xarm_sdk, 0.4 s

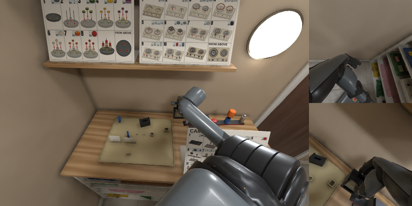R 396 -491 1153, 2 -1 -100, 76 -65 3, 29, tips 16 25 123, 26 71 125, 6 70 124, -14 42 56. L 245 303 725, 26 -76 -60, -49 -64 59, 96, tips 17 13 122, 29 -106 123, 6 -107 125, -18 -107 121. Base. Head -40 42. Camera 115 -54 1656, 57 -48 -67, -64 -77 0
right.set_servo_cartesian([395.9, -490.8, 1152.9, 178.6, -0.1, 49.7])
right.set_gripper_position(257)
right.move_thumb(16.5, 25.0, 123.4)
right.move_index(25.7, 70.7, 124.6)
right.move_middle(5.6, 70.4, 124.4)
right.move_ring(-13.5, 42.3, 56.4)
left.set_servo_cartesian([245.3, 303.3, 725.1, 135.3, -32.7, -9.7])
left.set_gripper_position(850)
left.move_thumb(16.9, 12.7, 121.9)
left.move_index(29.1, -106.0, 123.5)
left.move_middle(5.6, -106.9, 124.6)
left.move_ring(-18.0, -107.0, 121.0)
base.move(0.0, 0.0, 0.0)
head.move(-39.9, 41.9)

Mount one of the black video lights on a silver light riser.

right.set_servo_cartesian([365.6, -535.9, 1165.0, 178.2, -0.3, 51.3])
right.set_gripper_position(125)
right.move_thumb(19.4, 47.9, 116.4)
right.move_index(24.8, 60.4, 121.5)
right.move_middle(5.6, 58.6, 120.5)
right.move_ring(-13.4, 42.4, 56.4)
left.set_servo_cartesian([245.2, 303.3, 725.1, 135.3, -32.7, -9.7])
base.move(0.0, -0.1, 0.0)
